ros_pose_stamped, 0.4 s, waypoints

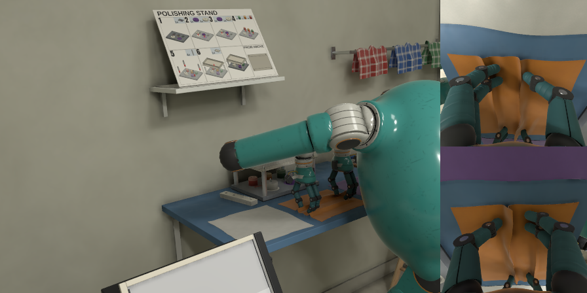R 357 -61 17, 0 0 -100, -100 -1 0, 37, tips 0 -28 145, 12 26 146, -12 27 146. L 348 129 16, -2 0 -100, 100 -1 -2, 35, tips 0 24 144, 12 -30 146, -12 -26 146. Base. Camera -725 1092 558, 84 -50 -21, -52 -85 -7
right_pose: {position: {x: 0.3571, y: -0.0615, z: 0.0170}, orientation: {x: -0.711, y: 0.703, z: 0.002, w: 0.001}}
right_gripper: {position: 0.0369}
right_thumb: {thumb_x: 0.0000, thumb_y: -0.0276, thumb_z: 0.1454}
right_index: {index_x: 0.0115, index_y: 0.0262, index_z: 0.1461}
right_middle: {middle_x: -0.0115, middle_y: 0.0266, middle_z: 0.1465}
left_pose: {position: {x: 0.3478, y: 0.1291, z: 0.0161}, orientation: {x: -0.711, y: -0.703, z: 0.007, w: 0.004}}
left_gripper: {position: 0.0354}
left_thumb: {thumb_x: 0.0000, thumb_y: 0.0242, thumb_z: 0.1438}
left_index: {index_x: 0.0115, index_y: -0.0304, index_z: 0.1458}
left_middle: {middle_x: -0.0115, middle_y: -0.0262, middle_z: 0.1455}
base: {forward: 0.0000, left: 0.0000, turn_left: 0.000}

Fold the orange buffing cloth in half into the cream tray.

right_pose: {position: {x: 0.3571, y: -0.0614, z: 0.0152}, orientation: {x: -0.711, y: 0.703, z: 0.003, w: 0.001}}
right_gripper: {position: 0.0370}
right_thumb: {thumb_x: 0.0000, thumb_y: -0.0267, thumb_z: 0.1458}
right_index: {index_x: 0.0115, index_y: 0.0271, index_z: 0.1470}
right_middle: {middle_x: -0.0115, middle_y: 0.0269, middle_z: 0.1471}
left_pose: {position: {x: 0.3486, y: 0.1296, z: 0.0125}, orientation: {x: -0.711, y: -0.703, z: 0.007, w: 0.003}}
left_gripper: {position: 0.0145}
left_thumb: {thumb_x: 0.0000, thumb_y: 0.0156, thumb_z: 0.1435}
left_index: {index_x: 0.0115, index_y: -0.0162, index_z: 0.1444}
left_middle: {middle_x: -0.0115, middle_y: -0.0171, middle_z: 0.1455}
base: {forward: 0.0001, left: 0.0000, turn_left: 0.000}
